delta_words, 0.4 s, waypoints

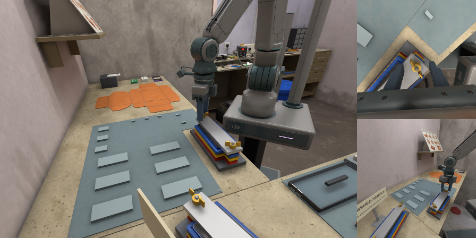R 79 290 578, 0 100 0, 42 0 91, 50. Base. Camera 371, -2 47 88, 100 4 0

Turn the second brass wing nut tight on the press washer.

R right 0 ccw 38 B500500500
